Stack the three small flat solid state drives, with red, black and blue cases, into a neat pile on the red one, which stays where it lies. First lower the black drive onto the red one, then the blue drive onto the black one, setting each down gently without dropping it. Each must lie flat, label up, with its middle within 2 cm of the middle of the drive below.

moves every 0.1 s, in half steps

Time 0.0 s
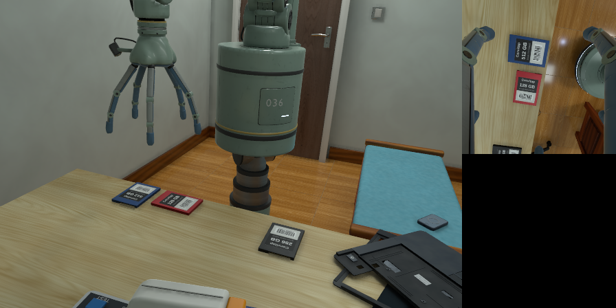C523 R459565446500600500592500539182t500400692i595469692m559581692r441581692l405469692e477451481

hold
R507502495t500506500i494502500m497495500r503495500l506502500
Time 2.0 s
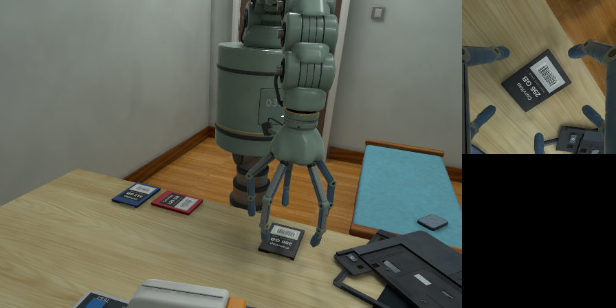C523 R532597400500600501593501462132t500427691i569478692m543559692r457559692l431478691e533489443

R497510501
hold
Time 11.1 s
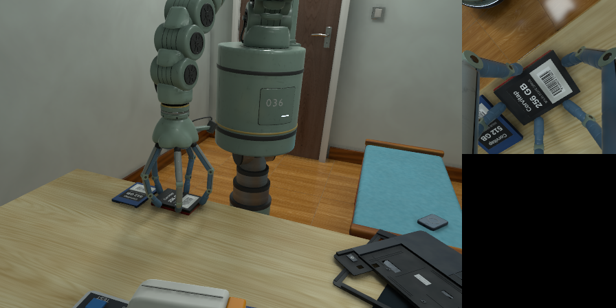C523 R473604432500600500462500407074t500454691i556482691m525534691r476533691l446483691e491486462

Rt500498500i501500500m501501500l499500500
Rt500498500i502499500m501502500r499501500l498499500
Rt500497500i502499500m502502500r499502500l498499500
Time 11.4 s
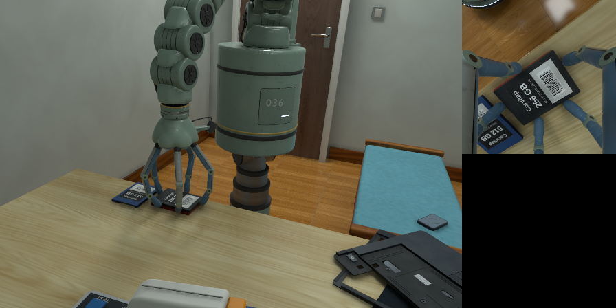C523 R473604432500600500462500407076t500452691i557481691m525535691r475534691l445482691e491486462

Rt500493500i505498500m504506500r496506500l495498500
Rt500488500i510497500m510513500r490514500l490497500
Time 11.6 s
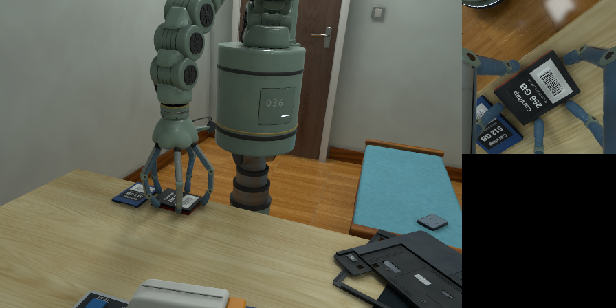C523 R473604432500600500462500407082t500448691i560481691m527537691r474536691l443481691e491486462

Rt500490500i508497500m509512500r490513500
Ri503499500l497499500
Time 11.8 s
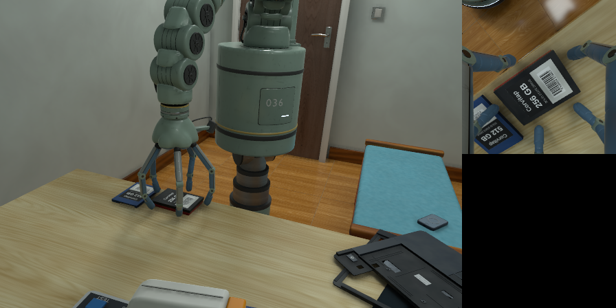C523 R473604432500600500462500407107t500439691i567478691m535548691r465548691l435479691e491486462

R500498500t500497500m503504500r497504500l499500500
R499484502t500496500i501500500m503504500r497504500l499500500
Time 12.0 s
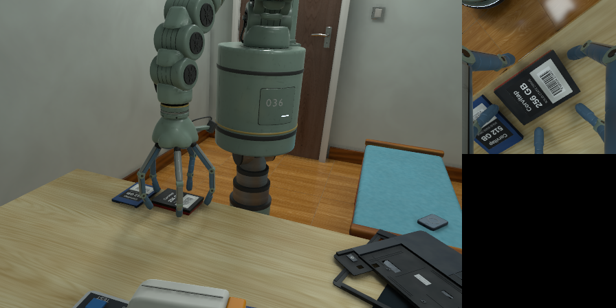C523 R473604433500600500462500408112t500438691i567478691m537550691r464550691l435479691e491486462

R496470502500504500500i499500500l501500500
R484464507500520500500l502501500
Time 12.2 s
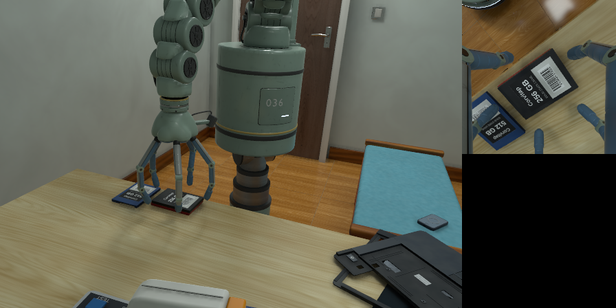C523 R472600433500600500459500409117t500435691i567478691m538552691r462552691l436479691e490483463

R471466511500538500500i497501500l503501500
R465474512500550500500i496501500
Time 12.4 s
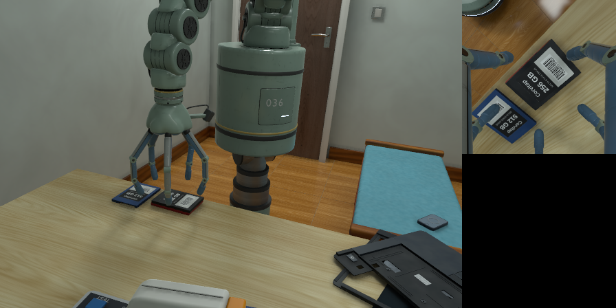C523 R469597434500600500449500414117t500435691i566479691m538553691r462553691l437480691e489481465

R466484515500556500500
R464492514500558500500i498501500
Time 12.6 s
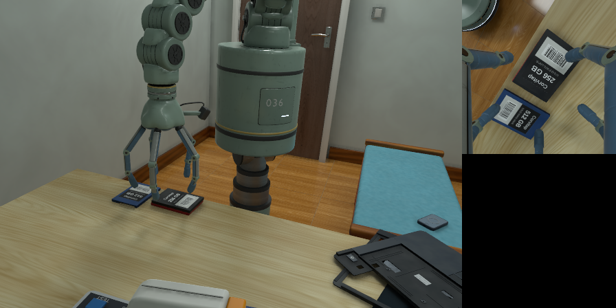C523 R466595435500600500432500426117t500435691i563479691m538553691r462553691l438480691e487480467

R461494512502558501500e487506506
R462498515502558501500e482506503
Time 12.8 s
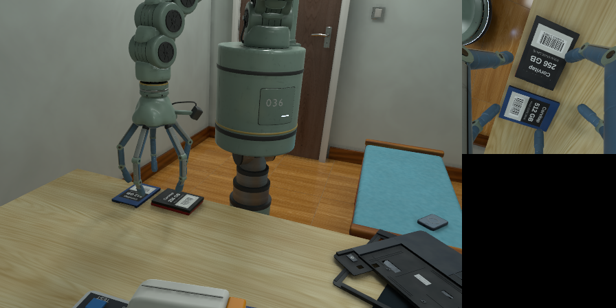C523 R461594437500600500418500443117t500435691i563480691m538553691r462553691l438480691e486481468

R463500516502558501500e479502509
R463500516500560500500e480508507
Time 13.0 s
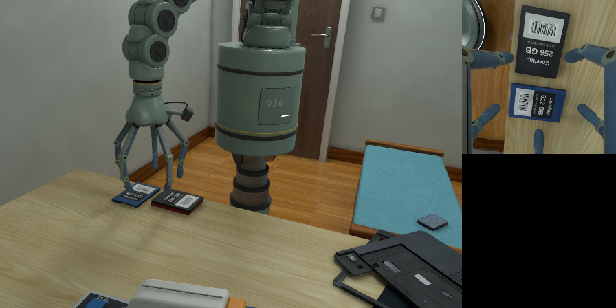C523 R457594439500600500406500467117t500435691i562480691m538553691r462553691l438480691e483482468

R462502515500560500500e479508509
R462502515500558500500e477508508
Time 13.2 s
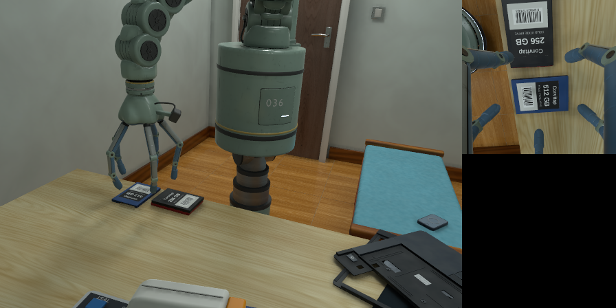C523 R453594440501600500401501489117t500435691i562480691m538553691r462553691l438480691e481483469

R462504515500558500500e483514506
R463506513499558502500e490522501
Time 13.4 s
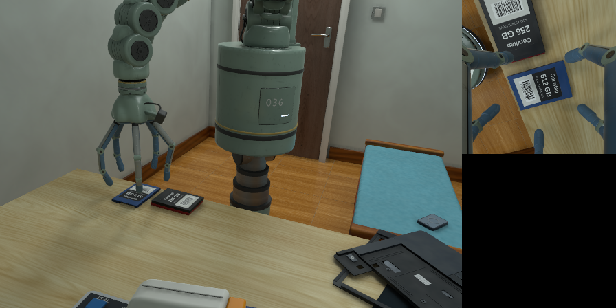C523 R448595442501600500401501511117t500435691i562480691m538553691r462553691l438480691e479484470

R465510512501554503500e488518505
R470518513502540501500e476514502
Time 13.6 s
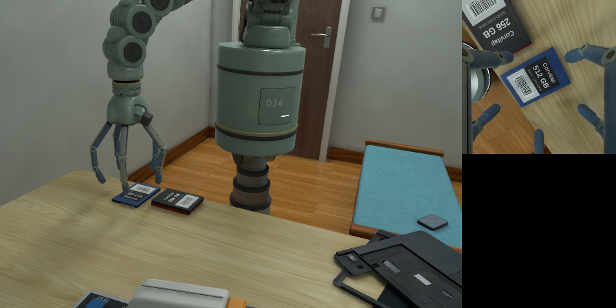C523 R445596443500600500404500529117t500435691i562480691m538553691r462553691l438480691e477486470

R481522510500524500500
R491514504500510500500
